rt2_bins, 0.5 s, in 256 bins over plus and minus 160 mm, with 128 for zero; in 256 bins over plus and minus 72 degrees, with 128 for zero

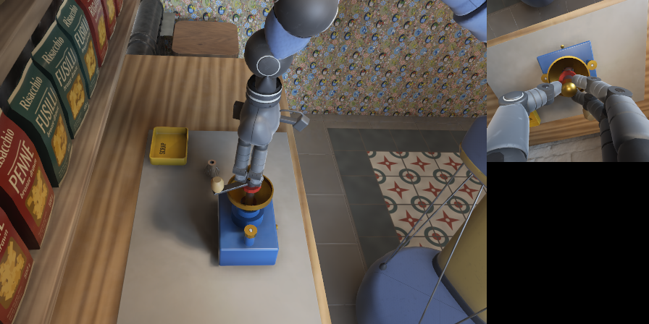R 791 -158 242, 0 0 -100, 61 79 0, 14, tips 0 -20 175, 15 16 176, -15 17 177. Camera 1049 344 843, -29 -63 -72, -93 36 7

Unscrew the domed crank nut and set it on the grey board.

0 129 127 128 128 128 220 254 128 127 129 128 129 129 128 129 129
